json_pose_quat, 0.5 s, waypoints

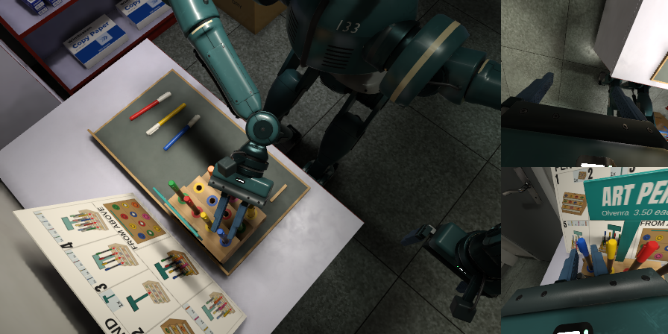R 564 147 186, 83 30 -47, 34 -94 0, 24. L 337 473 188, 0 0 -100, 0 -100 0, 110. Base. Camera 598 267 824, -24 -25 -94, -70 72 -2
{"right": {"position": [0.564, 0.147, 0.186], "rotation": [0.088, -0.846, -0.147, -0.505], "gripper": 0.024}, "left": {"position": [0.337, 0.473, 0.188], "rotation": [0.000, -1.000, -0.001, -0.001], "gripper": 0.110}, "base": [0.000, 0.000, 0.000]}

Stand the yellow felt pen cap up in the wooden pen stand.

{"right": {"position": [0.520, 0.066, 0.189], "rotation": [0.066, -0.896, -0.155, -0.411]}}
